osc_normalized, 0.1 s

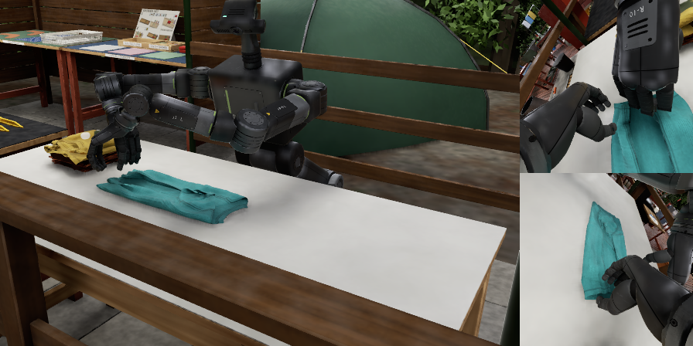R 509 -162 60, 0 0 -100, 36 93 0, 34, tips 14 22 124, 21 71 126, 4 71 126, -13 72 122, -28 73 109. L 620 -125 77, 0 1 -100, -38 93 0, 34, tips 15 -22 124, 22 -72 125, 4 -71 125, -13 -72 122, -28 -74 109. Base. Camera 1557 983 600, -78 -51 -36, -55 84 1

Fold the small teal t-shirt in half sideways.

[-0.001, 0.003, -0.019, -0.013, 0.002, 0.007, 0.29, 0.000, 0.000, 0.000, 0.000, 0.000, 0.000, 0.000, 0.000, 0.000, 0.000, 0.000, 0.000, 0.000, 0.000, 0.000, 0.002, -0.031, -0.028, -0.010, -0.004, -0.019, 0.29, 0.000, 0.000, 0.000, 0.000, 0.000, 0.000, 0.000, 0.000, 0.000, 0.000, 0.000, 0.000, 0.000, 0.000, 0.000, 0.000, 0.000, 0.000]
